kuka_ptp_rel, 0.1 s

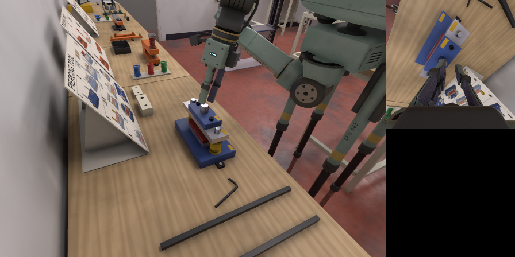R joints 68 108 -54 116 -69 104 111, 625 -29 184, 24 -2 -97, 78 59 19, 21. Torso joints 584. Base. Camera 870 406 477, -33 -69 -64, -91 41 3

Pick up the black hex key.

PTP_REL {A1 -0.13, A2 -0.40, A3 0.13, A4 1.22, A5 -1.03, A6 -1.28, A7 -7.25}
SET_torso({t1 1.1})
